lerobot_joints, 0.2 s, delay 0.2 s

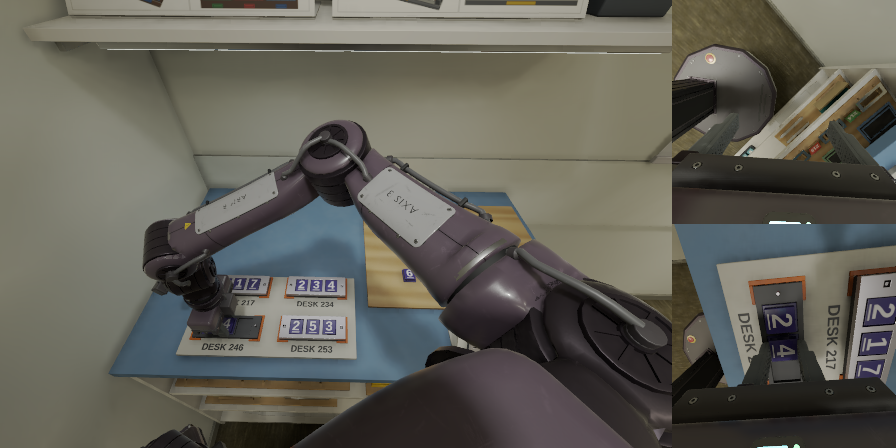R joints 93 4 -116 78 -65 8 -69, 481 13 34, 0 0 -100, 81 -58 0, 32. L joints -33 9 -20 138 -39 -106 -27, 240 122 30, 7 9 -99, 99 7 7, 110. Torso joints 708. Base. Head -34 46. Camera 120 -45 640, 57 -39 -72, -57 -82 0
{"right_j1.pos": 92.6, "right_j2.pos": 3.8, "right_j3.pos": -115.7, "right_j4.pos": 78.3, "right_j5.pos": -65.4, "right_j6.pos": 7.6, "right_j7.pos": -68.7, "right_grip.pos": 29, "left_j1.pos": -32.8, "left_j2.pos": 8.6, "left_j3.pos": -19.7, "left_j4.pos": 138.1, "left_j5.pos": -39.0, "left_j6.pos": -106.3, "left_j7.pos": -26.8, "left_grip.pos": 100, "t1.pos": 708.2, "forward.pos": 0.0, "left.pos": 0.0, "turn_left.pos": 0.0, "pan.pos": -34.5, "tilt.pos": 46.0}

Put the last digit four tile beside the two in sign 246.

{"right_j1.pos": 92.6, "right_j2.pos": 3.8, "right_j3.pos": -115.8, "right_j4.pos": 78.4, "right_j5.pos": -65.4, "right_j6.pos": 7.6, "right_j7.pos": -68.6, "right_grip.pos": 43, "left_j1.pos": -32.8, "left_j2.pos": 8.7, "left_j3.pos": -19.7, "left_j4.pos": 138.1, "left_j5.pos": -39.0, "left_j6.pos": -106.3, "left_j7.pos": -26.8, "left_grip.pos": 100, "t1.pos": 708.1, "forward.pos": 0.0, "left.pos": 0.0, "turn_left.pos": 0.0, "pan.pos": -34.5, "tilt.pos": 46.0}
